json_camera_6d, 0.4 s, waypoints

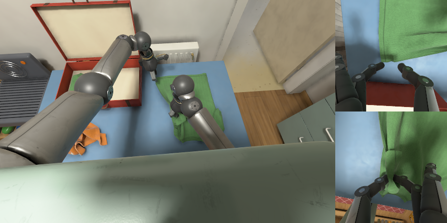R 57 11 728, 2 43 90, 89 -42 18, 2, tips 0 -12 144, 23 84 143, 0 8 145, -23 85 142. L -69 -202 847, 17 42 89, 8 90 -43, 30, tips 0 25 145, 23 -103 129, 0 -23 146, -23 -103 129. Base. Head -5 64. Camera 734, 0 -44 -90
{"right": {"position": [0.057, 0.011, 0.728], "rotation": [-0.456, -0.802, 0.386, 0.890, -0.419, 0.181], "gripper": 0.002, "thumb": [0.000, -0.012, 0.144], "index": [0.023, 0.084, 0.143], "middle": [0.000, 0.008, 0.145], "ring": [-0.023, 0.085, 0.142]}, "left": {"position": [-0.069, -0.202, 0.847], "rotation": [0.982, -0.145, -0.119, 0.080, 0.897, -0.434], "gripper": 0.030, "thumb": [0.000, 0.025, 0.145], "index": [0.023, -0.103, 0.129], "middle": [0.000, -0.023, 0.146], "ring": [-0.023, -0.103, 0.129]}, "base": [0.000, 0.000, 0.000], "head": [-0.083, 1.115]}

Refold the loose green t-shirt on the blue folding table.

{"right": {"position": [0.087, 0.011, 0.737], "rotation": [-0.456, -0.801, 0.387, 0.890, -0.418, 0.182], "gripper": 0.000, "thumb": [0.000, -0.002, 0.139], "index": [0.023, 0.089, 0.140], "middle": [0.000, -0.006, 0.138], "ring": [-0.023, 0.085, 0.143]}, "left": {"position": [-0.078, -0.208, 0.820], "rotation": [0.982, -0.146, -0.119, 0.080, 0.895, -0.438], "gripper": 0.030, "thumb": [0.000, 0.025, 0.145], "index": [0.023, -0.103, 0.129], "middle": [0.000, -0.024, 0.146], "ring": [-0.023, -0.103, 0.129]}, "base": [0.000, 0.000, 0.000], "head": [-0.083, 1.115]}
